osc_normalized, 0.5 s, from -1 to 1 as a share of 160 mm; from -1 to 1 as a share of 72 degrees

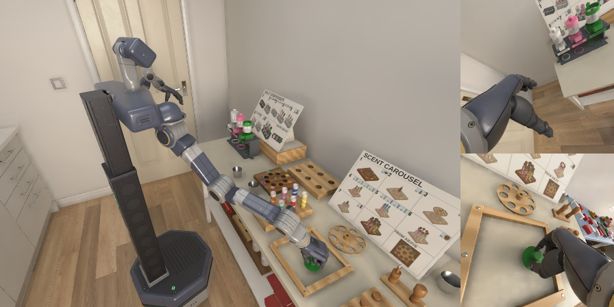R 303 -768 25, 0 0 -100, 72 -70 0, 10, tips 16 31 123, 16 68 125, 7 44 71, -10 40 64, -21 39 57. L 352 367 326, 0 0 -100, -100 0 0, 96, tips 15 12 123, 21 -106 124, 4 -106 125, -13 -107 122, -28 -104 102. Base. Camera -231 -1010 803, 51 69 -51, 79 -61 -4

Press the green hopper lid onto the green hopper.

[0.166, 0.333, 0.363, -0.001, 0.000, 0.046, 1.00, 0.004, 0.043, -0.010, 0.003, -0.037, -0.011, 0.001, -0.002, -0.030, 0.001, 0.007, -0.020, -0.001, 0.007, -0.010, 0.001, -0.002, 0.001, 0.000, 0.000, 0.000, -1.00, 0.000, 0.000, 0.000, 0.000, 0.000, 0.000, 0.000, 0.000, 0.000, 0.000, 0.000, 0.000, 0.000, 0.000, 0.000, 0.000, 0.000, 0.000]
